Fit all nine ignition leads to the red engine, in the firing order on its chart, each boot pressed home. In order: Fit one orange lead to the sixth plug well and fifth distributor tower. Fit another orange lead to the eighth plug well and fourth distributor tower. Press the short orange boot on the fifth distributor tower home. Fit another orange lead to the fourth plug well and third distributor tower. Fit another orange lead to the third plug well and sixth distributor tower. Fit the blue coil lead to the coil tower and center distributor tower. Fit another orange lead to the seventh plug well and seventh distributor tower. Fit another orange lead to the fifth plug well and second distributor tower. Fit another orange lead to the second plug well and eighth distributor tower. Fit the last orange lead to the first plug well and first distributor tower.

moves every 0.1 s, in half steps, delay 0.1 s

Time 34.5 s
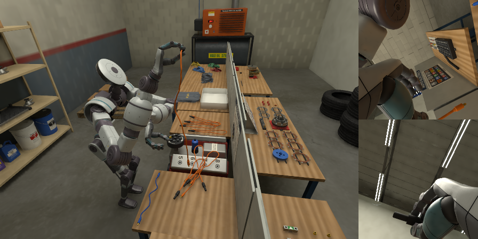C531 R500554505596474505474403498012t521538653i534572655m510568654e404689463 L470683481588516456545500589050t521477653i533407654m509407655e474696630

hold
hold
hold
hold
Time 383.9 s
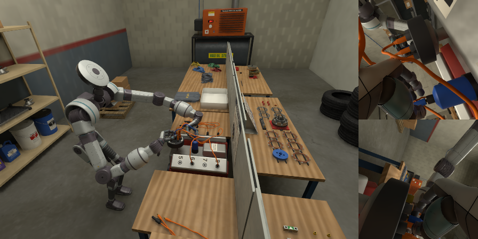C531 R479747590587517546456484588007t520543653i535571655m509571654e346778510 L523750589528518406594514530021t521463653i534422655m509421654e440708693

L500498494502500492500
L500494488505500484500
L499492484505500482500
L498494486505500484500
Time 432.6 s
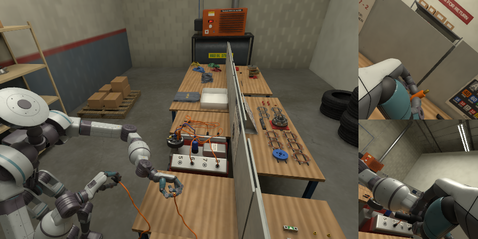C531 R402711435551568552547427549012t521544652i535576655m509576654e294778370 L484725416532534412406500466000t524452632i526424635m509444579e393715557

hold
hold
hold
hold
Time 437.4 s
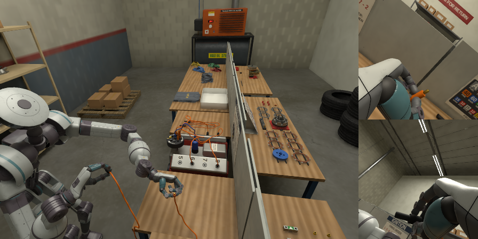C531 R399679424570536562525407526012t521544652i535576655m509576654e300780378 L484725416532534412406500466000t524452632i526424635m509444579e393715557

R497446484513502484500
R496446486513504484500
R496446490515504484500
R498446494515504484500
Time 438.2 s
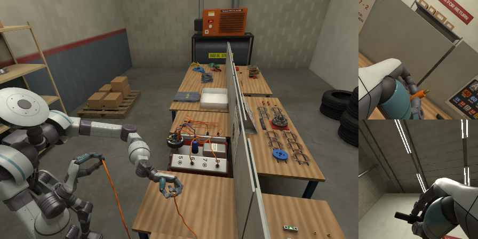C531 R399654420578507562504400506012t521544652i535576655m509576654e314779389 L484725416532534412406500466000t524452632i526424635m509444579e393715557

R498444502515504484500e518488489
R498438500515504482500e534486511
R500428498515504480500e542482509
R504414494517504481500e550468492
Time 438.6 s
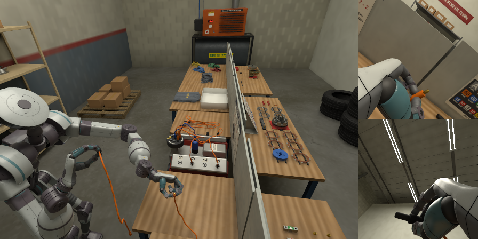C531 R398641419579491560492400496012t521544652i535576655m509576654e320776388 L484724416532534412406500466000t524452632i526424635m509444579e393715557

R505406482515504482500e566460496
R505400466513502484500e580450501
R507402456508502488500e580440491 L500498498
R510406444e575432478 L496496488
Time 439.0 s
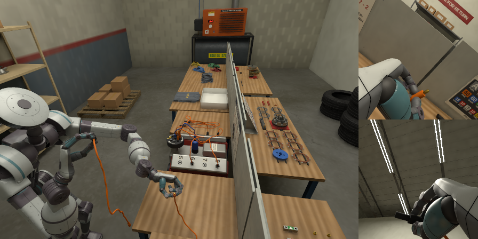C531 R400620415578476557481403486012t521544652i535576655m509576654e335765386 L484725416532534412406500466000t524452632i526424635m509444579e393715557

R512408436502502498500e573426478 L493492474
R510410432 L491492468
R510412432 L491492468
R510412434 L493492470
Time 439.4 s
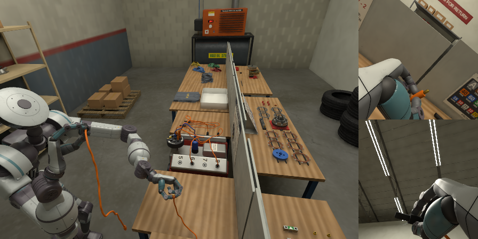C531 R402601401578475557479403486012t521544652i535576655m509576654e349749379 L483723411532534412406500466000t524452632i526424635m509444579e394715552

R512412436 L493490468
R512412434 L493490470e507494474
R512412434 L491490470e507492476
R510410434 L487488472e507494478
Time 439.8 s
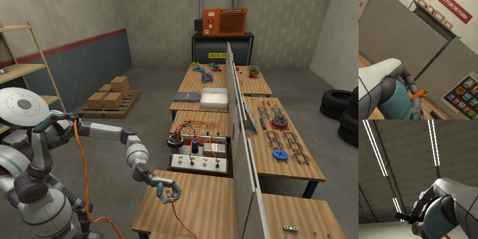C531 R405582388578475557479403486012t521544652i535576655m509576654e357730369 L482721405532534412406500466000t524452632i526424635m509444579e395714547

R510412434 L485486473e505496480
R510412432 L483480479e504492486
R510416434 L481478483
R508428442 L478478491
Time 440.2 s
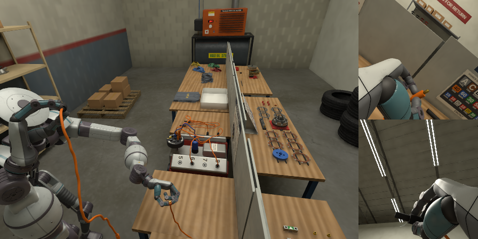C531 R408563373578475557479403486012t521544652i535576655m509576654e360711360 L478718399532534412406500466000t524452632i526424635m509444579e396713543

R505446456 L476476497
R503470476 L476476501
L476476503
R502498500 L478476503e504486508
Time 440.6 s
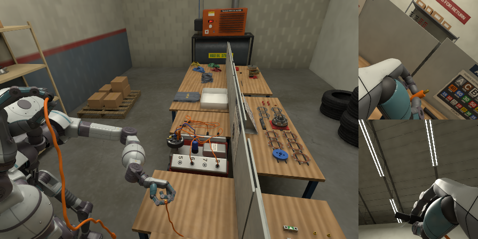C531 R409554365579475556479403486012t521544652i535576655m509576654e361703357 L473713398532534412406500466000t524452632i526424635m509444579e396712544

L478476501e504484508
L478478501e502488508
L476476503e502490508
L476474503e502490508
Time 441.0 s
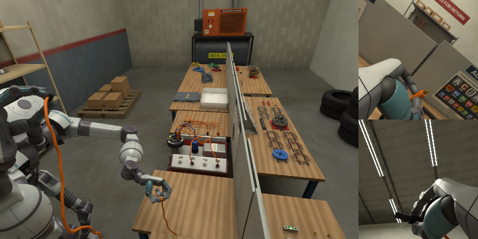C531 R409554365579475556479403485012t521544652i535576655m509576654e361703357 L469709399532534412406500466000t524452632i526424635m509444579e397710546

L476476503e502490506
L478476503e502490506
L478480503e502490506
L486488502
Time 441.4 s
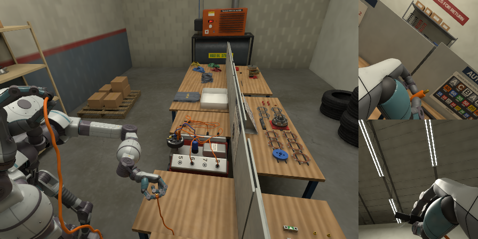C531 R409554365579475556479403485012t521544652i535576655m509576654e361703357 L464703400532534412406500466000t524452632i526424635m509444579e397708547

hold
hold
hold
hold
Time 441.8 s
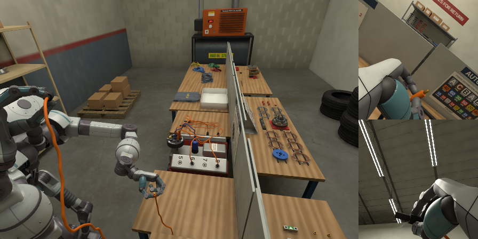C531 R409554365579475556479403485012t521544652i535576655m509576654e361703357 L463702400532534412406500466000t524452632i526424635m509444579e397708547

R498500502
L500500502
hold
R500498500
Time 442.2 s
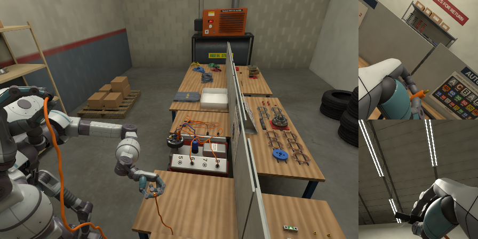C531 R409554366579475556479403485012t521544652i535576655m509576654e361703357 L463702400532534412406500466000t524452632i526424635m509444579e397708547

hold
hold
hold
hold
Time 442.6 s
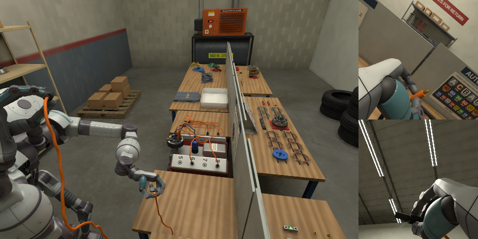C531 R409554366579475556479403485012t521544652i535576655m509576654e361703357 L463702400532534412406500466000t524452632i526424635m509444579e397708547

hold
hold
hold
hold
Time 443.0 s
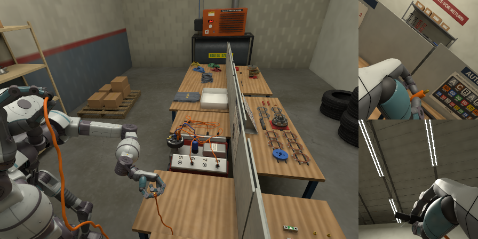C531 R409554366579475556479403485012t521544652i535576655m509576654e361703357 L463702400532534412406500466000t524452632i526424635m509444579e397708547

hold
hold
hold
hold
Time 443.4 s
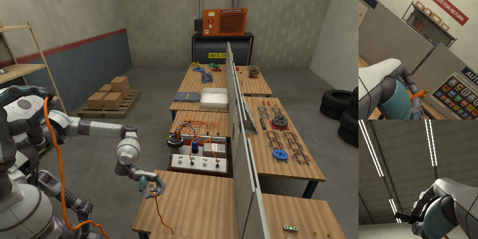C531 R409554366579475556479403485012t521544652i535576655m509576654e361703357 L463702400532534412406500466000t524452632i526424635m509444579e397708547

hold
hold
hold
hold
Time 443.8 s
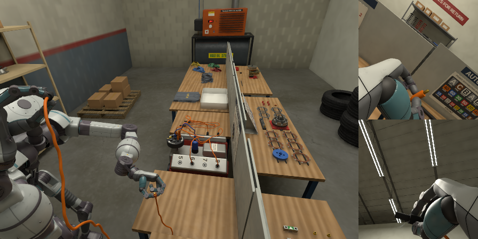C531 R409554366579475556479403485012t521544652i535576655m509576654e361703357 L463702400532534412406500466000t524452632i526424635m509444579e397708547

hold
hold
L496500502
L476498505
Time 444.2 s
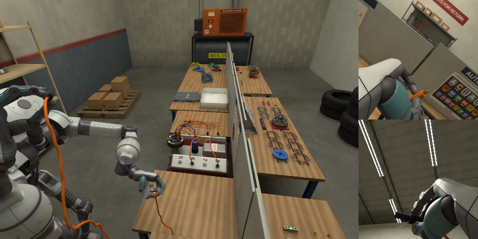C531 R409554366579475556479403485012t521544652i535576655m509576654e361703357 L463702400532534412406500466000t524452632i526424635m509444579e397708547

L456496509e498504512
L446492510e498502514
L444492510e498502514
L444494510e496504512
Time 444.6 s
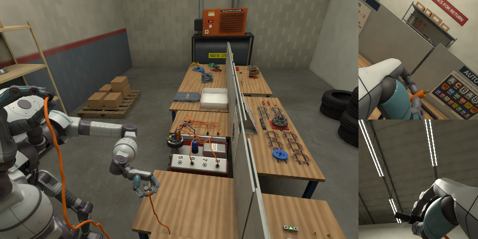C531 R409554366579475556479403485012t521544652i535576655m509576654e361703357 L452701402532534412406500466000t524452632i526424635m509444579e396709550

L446496510e496504510
L446492508e498504510
L444494508e498504508
L444494510e498504506
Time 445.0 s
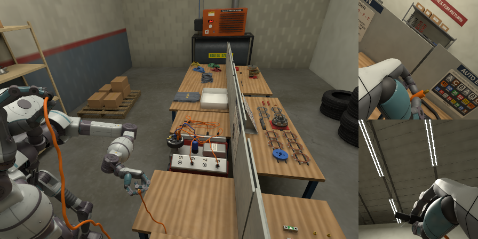C531 R409554366579475556479403485012t521544652i535576655m509576654e361703357 L440700404532534412406500466000t524452632i526424635m509444579e395710552

L446494510e498502506
L446496510e498504504
L446494510e498502502
L446494510e500502502
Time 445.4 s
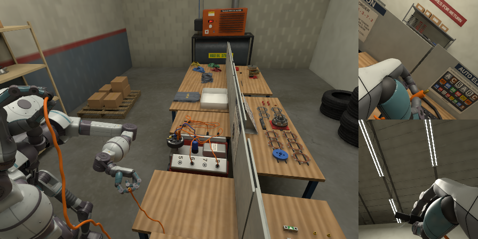C531 R409554366579475556479403485012t521544652i535576655m509576654e361703357 L429699406532534412406500466000t524452632i526424635m509444579e395711553

L446492508e500502498
L448484504e502498490
L450474496e507490482
L460466487e511482472
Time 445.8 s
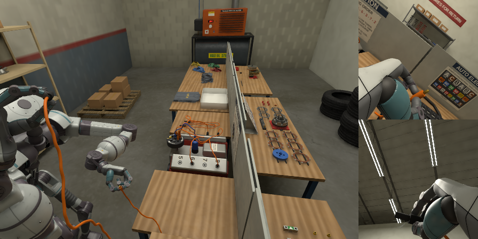C531 R409554366579475556479403485012t521544652i535576655m509576654e361703357 L419696407532534412406500466000t524452632i526424635m509444579e395711553

L473458479e513476464
L483452475e515472464
L489450474e513470460
L491450474e513470460
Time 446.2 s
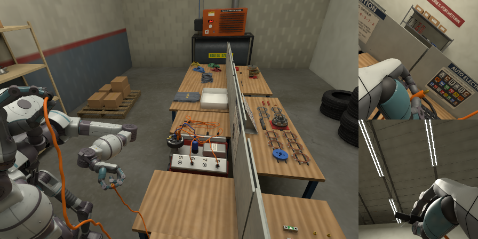C531 R409554365579475556479403485012t521544652i535576655m509576654e361703357 L413686402532534412406500466000t524452632i526424635m509444579e398705544

L489450476e511468460
L489454476e509470462
L491454478e509470466
L494474486
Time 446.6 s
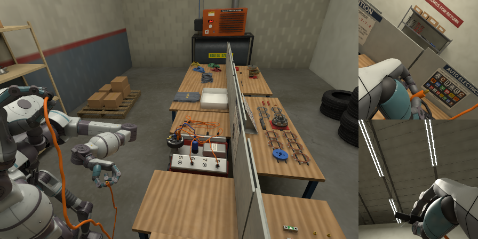C531 R409553366579475556479403485012t521544652i535576655m509576654e361703357 L411676397532534412406500466000t524452632i526424635m509444579e400699536

hold
hold
Li502512494m500500499
L500500502
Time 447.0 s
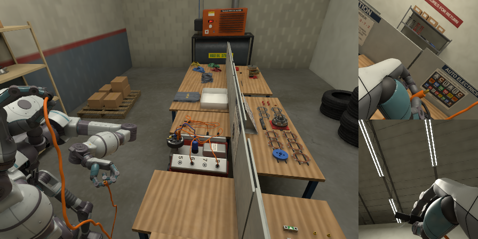C531 R409554366579475556479403485012t521544652i535576655m509576654e361703357 L411675396532534412406500466000t524452632i526424635m509444579e401698535

hold
hold
hold
hold
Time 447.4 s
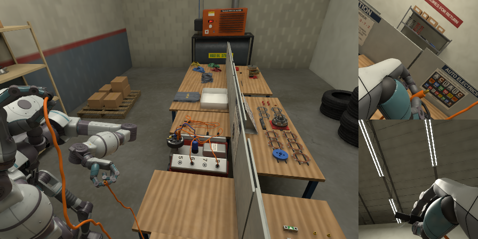C531 R409554365579475556479403485012t521544652i535576655m509576654e361703357 L411675396532534412406500466000t524452632i526424635m509444578e401698535

hold
hold
L494468504
L490436510e506460492
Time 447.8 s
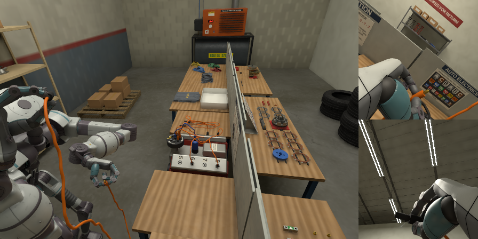C531 R409554366579475556479403485012t521544652i535576655m509576654e361703357 L411673397532534412406500466000t524452632i526424635m509444578e401697534

L486412514e508440492
L484404513e508436490
L483400515e506436488
L485400518e504436490
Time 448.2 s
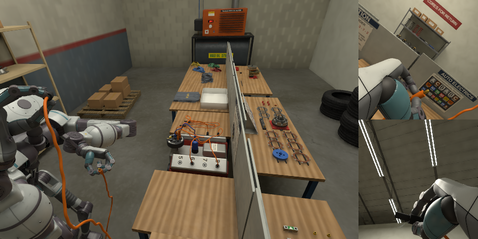C531 R409554366579475556479403485012t521544652i535576655m509576654e361703357 L408656399532534411406499466000t524452632i526424635m509444578e402688533

L485402524e504440498
L487406532e502440506
L489414544e499448518
L492422554e497454530
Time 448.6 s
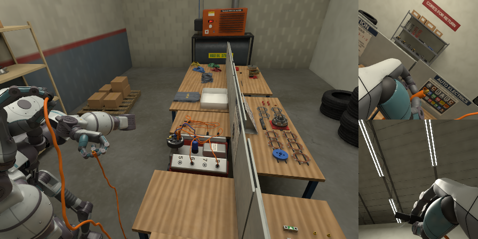C531 R409554365579475556479403485012t521544652i535576655m509576654e361703357 L405636405532534412406499466000t524452632i526424635m509444578e403675532

L494434564e497466540
L496440570e496474550
L498446572e494478552
L500446574e492478558
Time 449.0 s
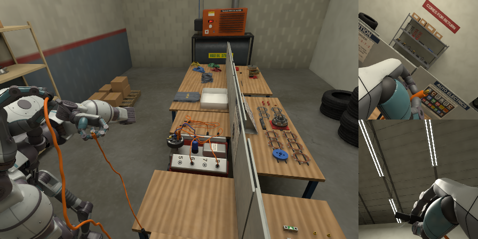C531 R409553366579475556479403485012t521544652i535576655m509576654e361703357 L404621420532534411406500466000t524452632i526424635m509444578e402666543

L499452576e490482556
L497450576e488480556
L498450574
L498448574
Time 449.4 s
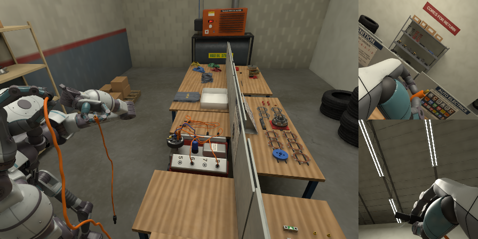C531 R409553366579475556479403485012t521544652i535576655m509576654e361703357 L404610436532534411406500466000t524452632i526424635m509444578e399662555

L500456566
L500464554
L501478532
hold
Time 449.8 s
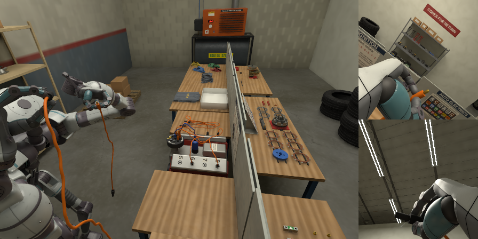C531 R409554366579475556479403485012t521544652i535576655m509576654e361703357 L403602448532534411406500466000t524452632i526424635m509444578e397660562

hold
hold
hold
hold
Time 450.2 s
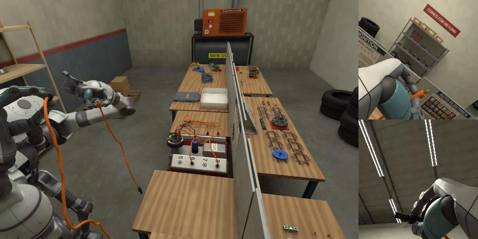C531 R409554365579475556479403485012t521544652i535576655m509576654e361703357 L404602447532534412406500466000t524452632i526424635m509444578e397660562

hold
B503502500
B508507500
B514514499
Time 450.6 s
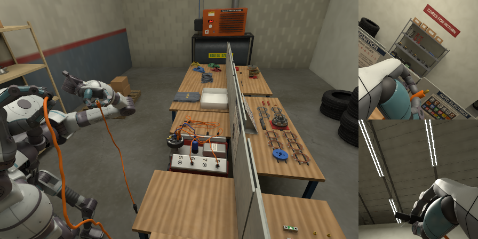C531 R409553366579474556479403485012t521544652i535576655m509576654e362703358 L404602448532534412406500466000t524452632i526424635m509444578e399660563

B520521499
B526526499
B531530499
B534533498
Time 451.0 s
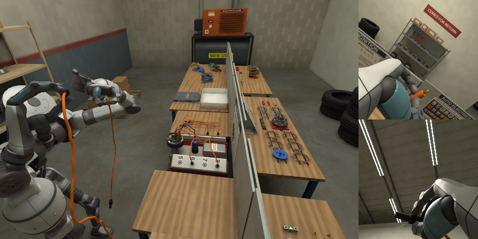C531 R422553375579475556479403486012t521544652i535576655m509576654e374703366 L416602457532534412406500466000t524452632i526424635m509444578e411660571

B536535498
B537536498
B537535498
L500500502 B535534498
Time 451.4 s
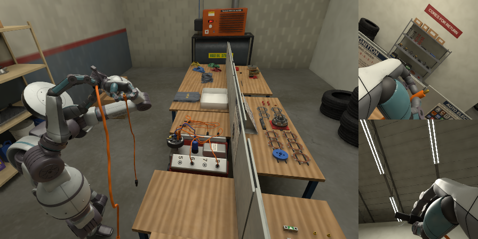C531 R439554386579475555479403486012t521544652i535576655m509576654e391703378 L434602468531534411406500467000t524452632i526424635m509444578e429660582

B532531498
B528528498
B524523499
B518517499
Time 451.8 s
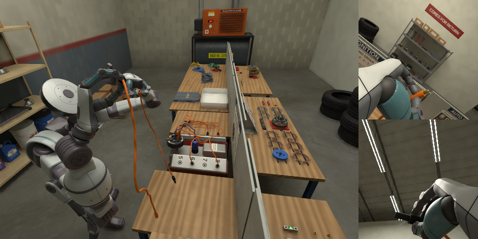C531 R453554395580475555479403486012t521544652i535576655m509576654e404703387 L449603477530534411405499467000t524452632i526424635m509444578e444660592

B511511500
B505505500
hold
R490498496
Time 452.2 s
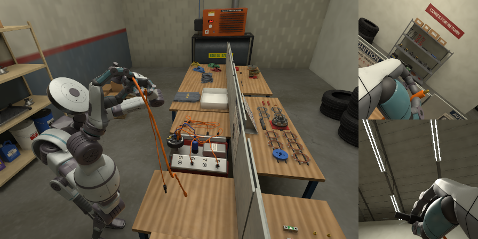C531 R457554398580475555479403486012t521544652i535576655m509576654e408703389 L452603480530534411405499468000t524452632i526424635m509444578e447660594

hold
hold
hold
hold
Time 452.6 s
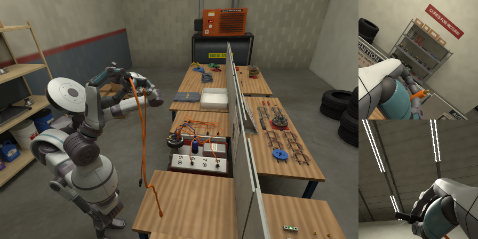C531 R456554397580475555479403486012t521544652i535576655m509576654e408703389 L452602479531534411405500467000t524452632i526424635m509444578e447660594

hold
hold
hold
hold
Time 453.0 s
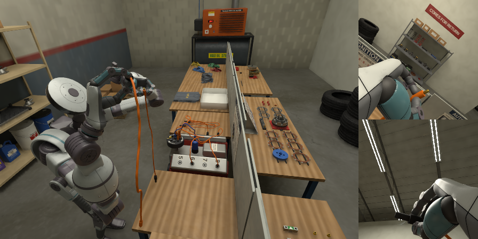C531 R456554397580475555479403486012t521544652i535576655m509576654e408703389 L451602479530534411405500467000t524452632i526424635m509444578e447660594

hold
hold
hold
hold
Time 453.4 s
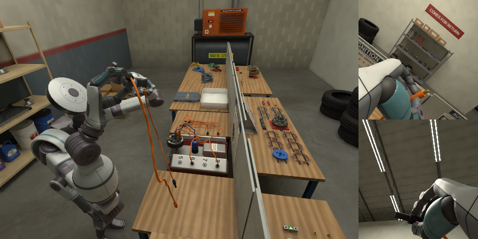C531 R456554397580475555479403486012t521544652i535576655m509576654e408703389 L452602479530534411405500467000t524452632i526424635m509444578e447660594

hold
hold
hold
hold
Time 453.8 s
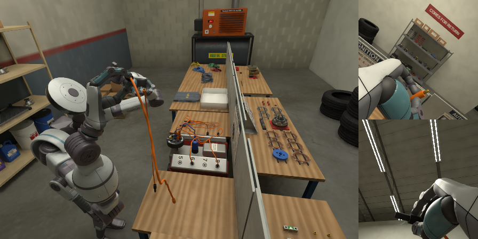C531 R456554397580475555479403486012t521544652i535576655m509576654e408703389 L452602479530534411405500467000t524452632i526424635m509444578e447660594

hold
hold
hold
hold
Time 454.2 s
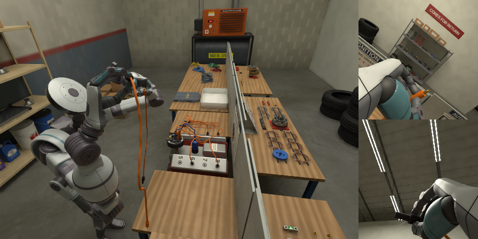C531 R456554397580475555479403486012t521544652i535576655m509576654e408703389 L452602479530534411405500467000t524452632i526424635m509444578e447660594

hold
hold
hold
hold
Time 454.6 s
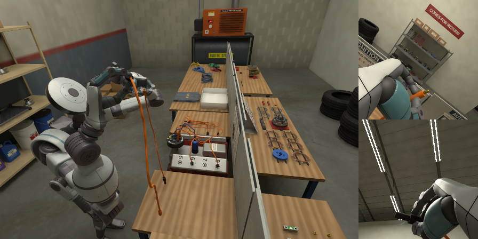C531 R456554397580475555479403486012t521544652i535576655m509576654e408703389 L452602479530534411405500467000t524452632i526424635m509444578e447660594

hold
hold
hold
hold
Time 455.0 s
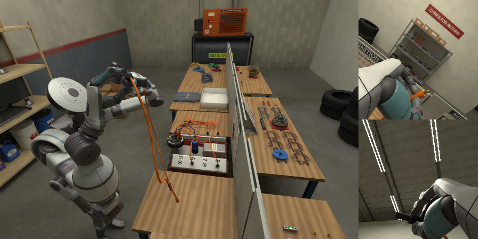C531 R456554397580475555479403486012t521544652i535576655m509576654e408703389 L452602479530534411405500467000t524452632i526424635m509444578e447660594

hold
hold
hold
hold
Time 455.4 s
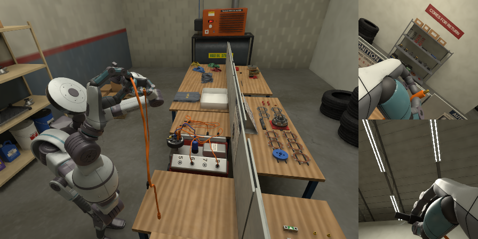C531 R456554397580475555479403486012t521544652i535576655m509576654e408703389 L452602479530534411405500467000t524452632i526424635m509444578e447660594

hold
hold
hold
hold
